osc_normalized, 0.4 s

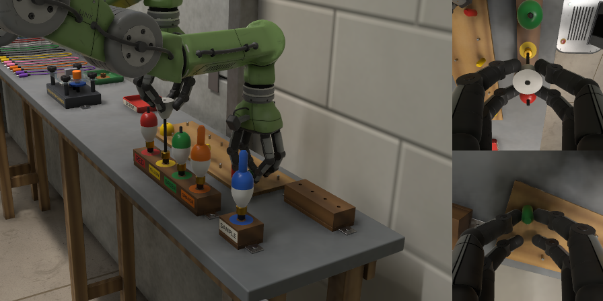R 570 -98 27, 0 0 -100, -38 93 0, 11, tips 18 -13 147, 18 14 147, -18 13 147, -18 -14 146. L 435 24 157, 0 1 -100, -100 0 0, 15, tips 18 15 146, 18 -16 146, -18 -16 146, -18 16 146. Base. Camera -74 -1001 500, 50 79 -36, 85 -53 2

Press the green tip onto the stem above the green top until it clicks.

[0.000, 0.001, -0.002, 0.000, 0.000, 0.000, 1.00, 0.000, 0.013, -0.009, 0.000, -0.022, -0.015, 0.000, -0.027, -0.015, 0.000, 0.023, -0.012, -0.003, 0.000, -0.016, 0.000, 0.000, 0.000, 0.99, 0.000, 0.000, 0.000, 0.000, 0.000, 0.000, 0.000, 0.000, 0.000, 0.000, 0.000, 0.000, 0.000, 0.000, 0.000]
